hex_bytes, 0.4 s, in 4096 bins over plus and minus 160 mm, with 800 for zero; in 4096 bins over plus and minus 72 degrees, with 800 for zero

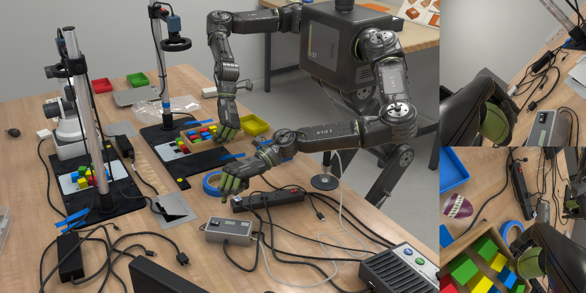R -30 741 1292, -47 88 1, 47 26 -84, 1, tips 15 39 124, 20 56 125, 4 53 125, -12 48 120, -27 52 109. L -18 732 954, -40 83 -39, 80 52 31, 0, tips 21 -44 80, 18 -48 125, 6 -44 74, -10 -40 66, -22 -39 60. Base. Camera 846, -2 51 86, 100 5 0

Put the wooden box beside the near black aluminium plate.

88D984A317E07EE7AFFFF8008008008008008008008008008008008008008008009217EFA3F800800800FFF800800800800800800800800800800800800800800800800800800
